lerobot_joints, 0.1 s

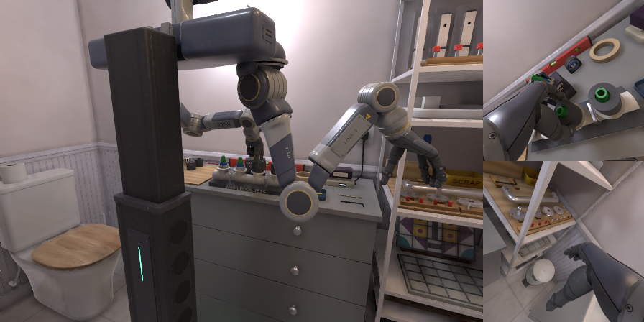R joints 103 29 -30 118 22 -105 1, 209 -566 188, 0 1 -100, 50 -87 -1, 96, tips 15 -12 123, 21 106 124, 4 106 125, -13 107 122, -28 104 102. L joints 3 63 -86 97 27 -106 100, 436 -38 120, 0 0 -100, -96 -28 0, 49, tips 16 -13 125, 24 -76 126, 6 -76 126, -10 -41 66, -21 -39 59. Torso joints 681. Base. Camera -524 -485 388, 85 47 -24, 48 -88 -1
{"right_j1.pos": 103.1, "right_j2.pos": 28.7, "right_j3.pos": -29.7, "right_j4.pos": 118.5, "right_j5.pos": 21.8, "right_j6.pos": -105.0, "right_j7.pos": 1.2, "right_grip.pos": 100, "right_thumb_x.pos": 15.0, "right_thumb_y.pos": -12.0, "right_thumb_z.pos": 123.1, "right_index_x.pos": 21.1, "right_index_y.pos": 105.6, "right_index_z.pos": 124.2, "right_middle_x.pos": 4.0, "right_middle_y.pos": 106.3, "right_middle_z.pos": 125.3, "right_ring_x.pos": -12.5, "right_ring_y.pos": 106.7, "right_ring_z.pos": 121.6, "right_little_x.pos": -28.1, "right_little_y.pos": 104.4, "right_little_z.pos": 102.2, "left_j1.pos": 2.9, "left_j2.pos": 63.4, "left_j3.pos": -86.2, "left_j4.pos": 96.9, "left_j5.pos": 27.0, "left_j6.pos": -105.7, "left_j7.pos": 100.3, "left_grip.pos": 51, "left_thumb_x.pos": 15.6, "left_thumb_y.pos": -12.6, "left_thumb_z.pos": 124.5, "left_index_x.pos": 23.5, "left_index_y.pos": -76.2, "left_index_z.pos": 126.0, "left_middle_x.pos": 6.3, "left_middle_y.pos": -76.1, "left_middle_z.pos": 125.7, "left_ring_x.pos": -10.1, "left_ring_y.pos": -40.6, "left_ring_z.pos": 66.3, "left_little_x.pos": -21.1, "left_little_y.pos": -39.4, "left_little_z.pos": 59.5, "t1.pos": 680.8, "forward.pos": 0.0, "left.pos": 0.0, "turn_left.pos": 0.0}

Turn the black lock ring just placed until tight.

{"right_j1.pos": 103.1, "right_j2.pos": 28.9, "right_j3.pos": -29.6, "right_j4.pos": 118.6, "right_j5.pos": 22.0, "right_j6.pos": -105.3, "right_j7.pos": 1.2, "right_grip.pos": 100, "right_thumb_x.pos": 14.9, "right_thumb_y.pos": -12.0, "right_thumb_z.pos": 123.1, "right_index_x.pos": 21.1, "right_index_y.pos": 105.6, "right_index_z.pos": 124.3, "right_middle_x.pos": 3.9, "right_middle_y.pos": 106.3, "right_middle_z.pos": 125.3, "right_ring_x.pos": -12.6, "right_ring_y.pos": 106.7, "right_ring_z.pos": 121.6, "right_little_x.pos": -28.2, "right_little_y.pos": 104.3, "right_little_z.pos": 102.2, "left_j1.pos": 9.4, "left_j2.pos": 65.2, "left_j3.pos": -90.3, "left_j4.pos": 101.9, "left_j5.pos": 28.3, "left_j6.pos": -95.3, "left_j7.pos": 89.1, "left_grip.pos": 35, "left_thumb_x.pos": 15.7, "left_thumb_y.pos": -17.6, "left_thumb_z.pos": 123.5, "left_index_x.pos": 23.5, "left_index_y.pos": -73.2, "left_index_z.pos": 125.0, "left_middle_x.pos": 6.3, "left_middle_y.pos": -74.1, "left_middle_z.pos": 124.7, "left_ring_x.pos": -10.2, "left_ring_y.pos": -40.6, "left_ring_z.pos": 66.4, "left_little_x.pos": -21.0, "left_little_y.pos": -39.7, "left_little_z.pos": 59.4, "t1.pos": 679.8, "forward.pos": 0.1, "left.pos": 0.0, "turn_left.pos": 0.0}
